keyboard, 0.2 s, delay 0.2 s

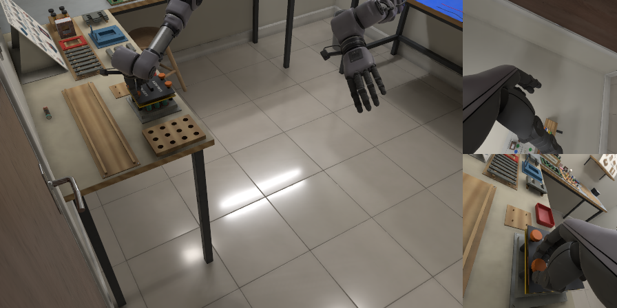R -367 880 1263, -1 100 0, -4 0 100, 16, tips 9 30 124, 22 60 125, 5 63 125, -12 42 57, -28 39 52. L 332 660 887, 39 78 -49, 32 39 86, 96, tips 15 12 123, 26 -105 124, 5 -106 125, -16 -106 122, -40 -102 103. Base. Camera 1778, -1 69 73, 100 2 0

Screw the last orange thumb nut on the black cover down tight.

R> e4 x15
